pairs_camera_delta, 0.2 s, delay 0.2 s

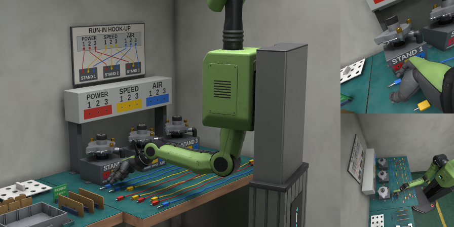R -230 260 2099, -69 70 -17, -27 -3 96, 32, tips 15 15 124, 15 79 126, 6 44 74, -10 40 66. Base. Camera 733, -1 -98 -21

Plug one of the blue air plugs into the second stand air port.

position x=-6 y=+15 z=+2 rotation rx=-0.4 ry=+0.1 rz=-0.3 grip=-1 thumb thumb_x=+0 thumb_y=-1 thumb_z=+0 index index_x=+0 index_y=-1 index_z=+0 middle middle_x=+0 middle_y=+0 middle_z=-1 ring ring_x=+0 ring_y=+0 ring_z=+0 | base forward=+0 left=+0 turn_left=+0.0
